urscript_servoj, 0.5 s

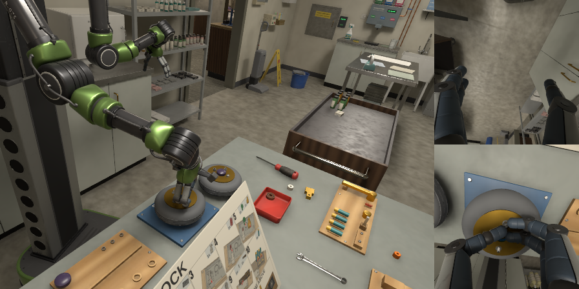R joints 8 25 57 39 -87 81, 609 -226 76, 0 -2 -100, -4 -100 2, 0, tips 0 -8 128, 12 10 131, -12 5 128. L joints 63 -8 118 -43 -111 -86, 166 550 194, 4 13 -99, -98 17 -1, 126, tips 0 75 145, 12 -74 147, -12 -74 147. Torso joints 845. Base. Camera 781 -837 648, -14 85 -50, 97 23 12
servoj([0.1377, 0.4446, 0.9914, 0.6796, -1.5254, 1.4130]) # right
rq_move(255) # right
set_thumb([0.000, -0.008, 0.128]) # right
set_index([0.012, 0.010, 0.131]) # right
set_middle([-0.012, 0.005, 0.128]) # right
servoj([1.1011, -0.1329, 2.0665, -0.7455, -1.9290, -1.4971]) # left
rq_move(0) # left
set_thumb([0.000, 0.075, 0.145]) # left
set_index([0.012, -0.074, 0.147]) # left
set_middle([-0.012, -0.074, 0.147]) # left
set_torso([0.845])
set_base([0.000, 0.000, 0.0000])

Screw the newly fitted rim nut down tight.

servoj([0.0420, 0.2319, 1.2972, 0.2746, -0.8813, 2.7041]) # right
set_thumb([0.000, -0.004, 0.126]) # right
set_index([0.012, 0.003, 0.127]) # right
servoj([1.0995, -0.1326, 2.0663, -0.7460, -1.9300, -1.4961]) # left
set_base([0.000, 0.000, 0.0002])
